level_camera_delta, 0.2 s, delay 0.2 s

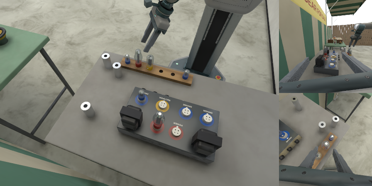R 18 539 614, -41 91 -7, -16 0 99, 59. L 509 448 179, -99 7 13, 12 -11 99, 128. Base. Camera 701, -2 85 53, 100 2 0

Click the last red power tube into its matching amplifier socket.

R479546496500500501500 L500500500500500500500 B500500500
